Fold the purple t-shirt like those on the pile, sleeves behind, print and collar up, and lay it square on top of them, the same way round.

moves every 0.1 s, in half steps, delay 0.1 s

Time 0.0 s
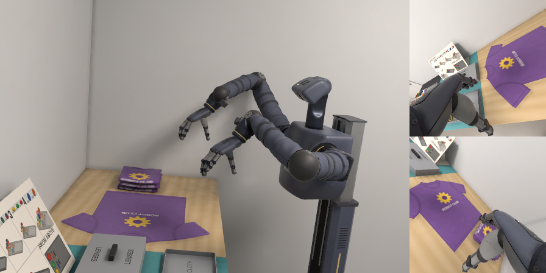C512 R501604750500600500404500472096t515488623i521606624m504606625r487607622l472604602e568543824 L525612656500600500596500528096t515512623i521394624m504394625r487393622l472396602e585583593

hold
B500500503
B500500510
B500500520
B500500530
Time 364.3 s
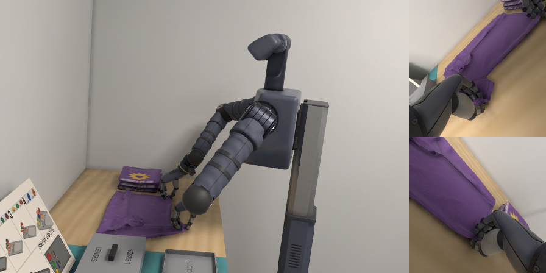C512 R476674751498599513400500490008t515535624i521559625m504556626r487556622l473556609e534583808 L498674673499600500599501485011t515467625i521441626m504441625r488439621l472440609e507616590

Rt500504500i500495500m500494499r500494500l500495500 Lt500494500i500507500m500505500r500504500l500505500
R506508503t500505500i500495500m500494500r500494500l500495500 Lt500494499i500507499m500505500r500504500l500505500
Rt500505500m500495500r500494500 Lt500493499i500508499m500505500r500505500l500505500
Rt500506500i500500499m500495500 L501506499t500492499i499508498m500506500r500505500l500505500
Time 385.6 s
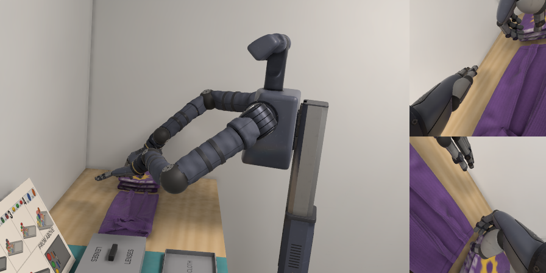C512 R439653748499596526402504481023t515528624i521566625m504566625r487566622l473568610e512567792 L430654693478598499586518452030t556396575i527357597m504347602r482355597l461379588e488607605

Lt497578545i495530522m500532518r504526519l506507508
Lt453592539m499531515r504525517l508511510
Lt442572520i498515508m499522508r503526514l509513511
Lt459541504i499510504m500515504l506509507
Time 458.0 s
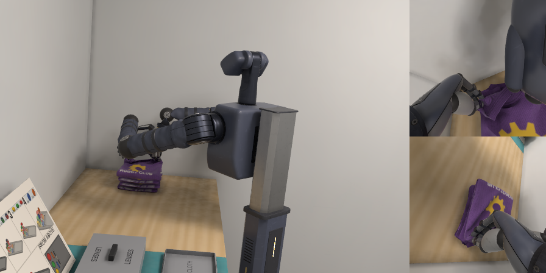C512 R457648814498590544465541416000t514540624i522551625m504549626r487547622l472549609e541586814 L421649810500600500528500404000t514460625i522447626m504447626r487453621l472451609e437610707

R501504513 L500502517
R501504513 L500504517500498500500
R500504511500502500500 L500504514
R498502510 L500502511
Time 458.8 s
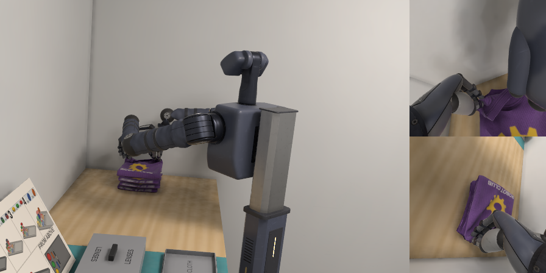C512 R457650818498589545464541417000t514540624i522551625m504549626r487547622l472549609e541587814 L421650815500600500529500404000t514460625i522447626m504447626r487453621l472451609e440609713

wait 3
R500502500t503517493i498492496m500496497r500502500l500502500 L500502500t503481492i498511495m500505497r500498501l500498500
R500504500t502505497i499501499m500505499r500510501l499507501 Lt502494497i499500499m500497499r500492501l499493500
R500504500t501492500i499513501m500514501r500515501l499518501 L500504500t501508499i499489500m500489499r499485501l498481501
R500504500t501486501i499514501m500512500r500514500l500518500 L500504500t501514500i499487500m500489500r500483500l500482500
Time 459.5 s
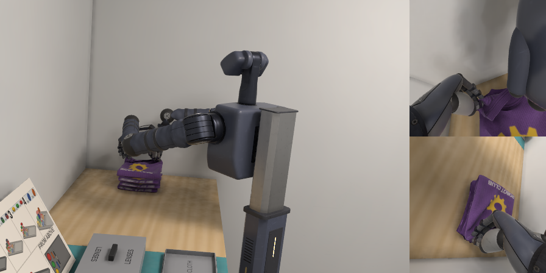C512 R457650818498589545464541417000t514541623i521554625m504552625r487552622l472553610e541587814 L421650815500600500529500404000t514459624i522445626m504445625r487449622l472447609e440609713

R501504499t501484501i499514500m500513500r501509499l501514499 L501504499t501516500i499487499m500488500r500487500
Rt500491500i500506499r500508499l501506499 L501502499t500509500i500493499m500494500l502495499
Rt500497500 Lt500503500i500498499
R500500500
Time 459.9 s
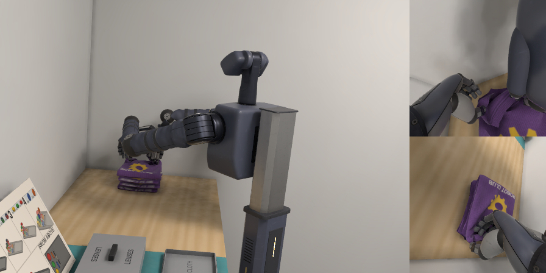C512 R457651818498589545464541417025t515526624i521567625m504566625r488565622l472570609e541588814 L421651815500600500529500404026t516474624i521432625m504433625r487433622l472431609e440610713

hold
hold
R500500500 L500500500
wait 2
R500500503 L500500503499498501500
R500500506499502501500 L500500506
R500500511499504501500 L500500511
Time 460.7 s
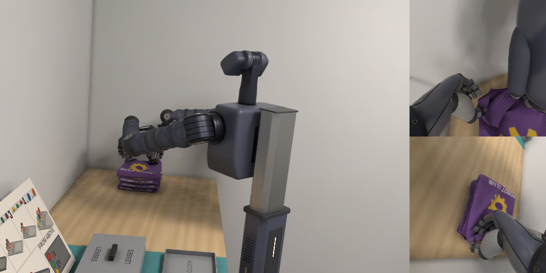C512 R457651818498589545464541417026t515526624i521567625m504567625r487567622l472570609e541588814 L421651815500600500530500404026t516473624i521433625m504433625r487433622l473431609e440609713

R500500517499504501500 L501500516
R500498520500504503500 L501498518500498500500
R500498520500506503500 L498496518501496501500
R501492518 L498492518501496501500
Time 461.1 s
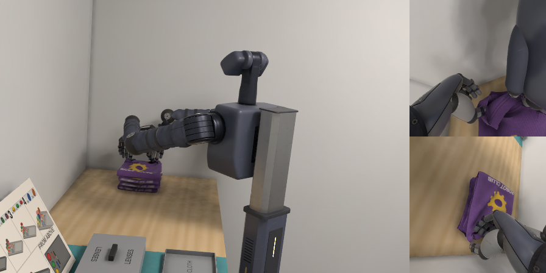C512 R457651822498590544461540417026t515526624i521567625m504567625r487567622l472570609e542588814 L421651818500600499530499405026t516473624i521433625m504433625r487433622l473431609e442608717

R504486516503504503500 L497486517503496500500
R503482511e510480507 L498480513
R504480504503502500500e504484504 L500478506503498500500
R503478500501502501500e508484506 L499476501503498500500
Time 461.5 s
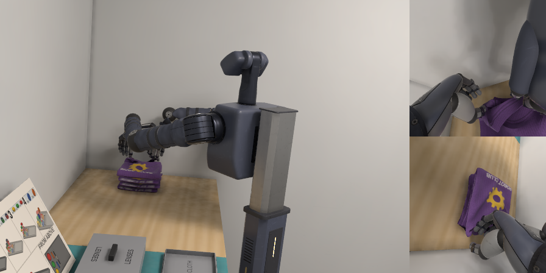C512 R458648825498589545457540419026t515526624i521567625m504567625r487567622l472570609e543585815 L420648822500600501533501406026t515474624i521433625m504433625r487433622l473431609e443605720

R506480497501502501500e510490507 L497476497503498500500
R506476497501502501500e510488507 L499476499
R506476497501504501500 L499478499
R506478497 L500480497500498500500
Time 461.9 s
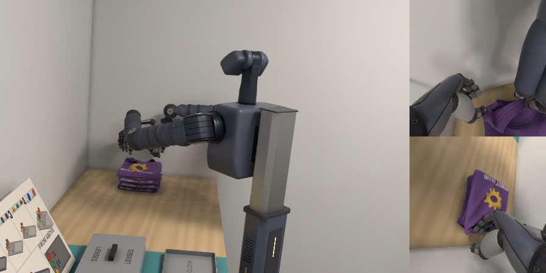C512 R459644825498589546456541420026t515526624i521567625m504567625r487567622l472570609e545583817 L420643822499600503534503406026t515474624i521433625m504433625r487433622l473431609e442604719

R504482496 L499480499
R502486496 L499486499
R500490497 L499492499
hold
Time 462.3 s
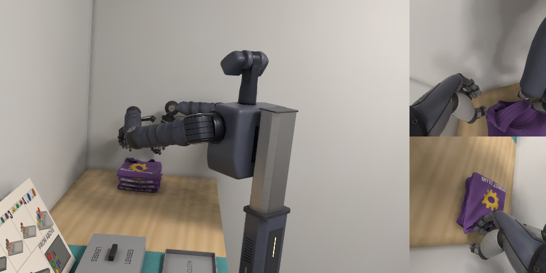C512 R459640824498588547455541421026t515526624i521567625m504567625r487567622l472570609e546581818 L420640821499600503535503406026t515474624i521433625m504433625r487433622l473431609e442603719

hold
hold
L497496491
L491492481500498500500
L481484466499496499500
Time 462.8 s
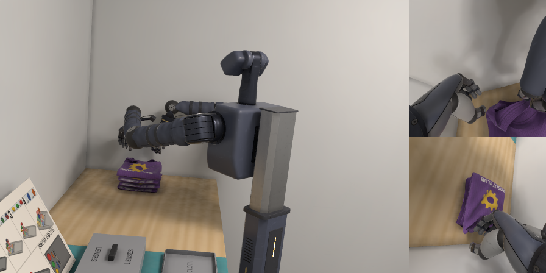C512 R459639824498588547455541421026t515526624i521567625m504567625r487567622l472570609e546581818 L419639821499600502535502406026t515474624i521433625m504433625r487433622l473431609e441603719

L476478451499494499500
L472480439497492500500
L472486433497492500500e466500444
L475492430499492499500
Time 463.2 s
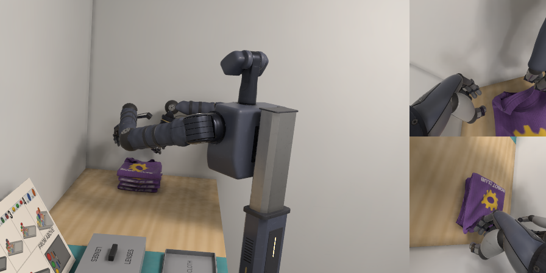C512 R459639824498588547455541421026t515526624i521567625m504567625r487567622l472570609e546581818 L414635811499600502539502408026t515474624i521433625m504433625r487433622l473431609e436604710

L476496429499492499500
L479500426499492499500
L480500427500492500500
L483500430499492499500
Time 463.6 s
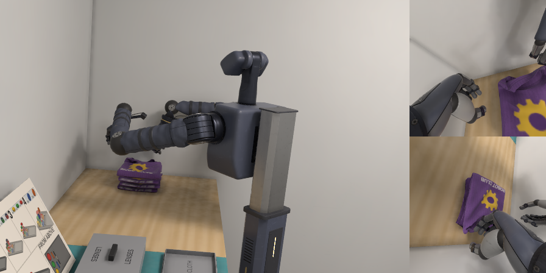C512 R459639824498588547455541421026t515526624i521567625m504567625r487567622l472570609e546581818 L409634796500600501544501410026t515474624i521433625m504433625r487433622l473431609e429605696

L486500436499492499500
L491500453500494500500
L496500470
L499498487
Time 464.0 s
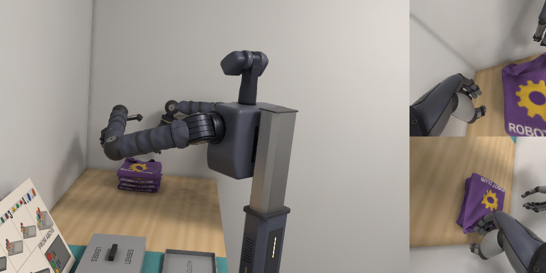C512 R459639824498588547455541421026t515526624i521567625m504567625r487567622l472570609e546581818 L406634782500600501549501413026t515474624i521433625m504433625r487433622l473431609e427607684

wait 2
L500500500
hold
Rt515505500i501512502m500505502r500501500
Rt539525492i502539497m499522505r499512502l499504500
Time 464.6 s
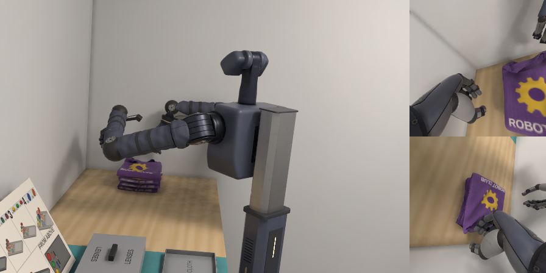C512 R459639824498588547455541421026t515526624i521567625m504567625r487567622l472570609e546581818 L406634781500600501550501413026t515474624i521433625m504433625r487433622l473431609e426607682

Rt550544477i504556487m499555498r497542499l494518498
Rt537558461i505560472m500569485r497558490l490537490
Rt504558455i503535480m501560475r496562474l490544480
Rt489539469i501517487r498539476l493534479
